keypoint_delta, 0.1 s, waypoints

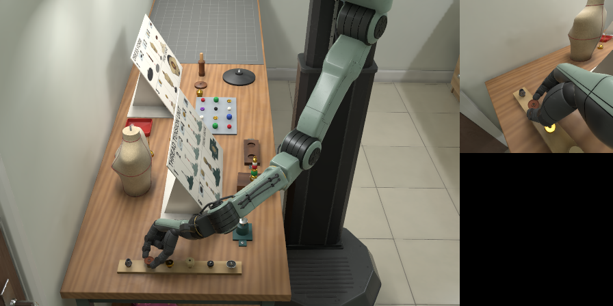R -205 1124 984, -52 77 -38, -59 0 81, 12, tips 20 34 149, 21 76 150, 8 53 78, -13 51 69. Base. Camera 1163, 1 61 80, 100 -2 0

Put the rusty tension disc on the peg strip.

R500506500493500510507500490t501505499i500495499m500499501r500500501 B500500500
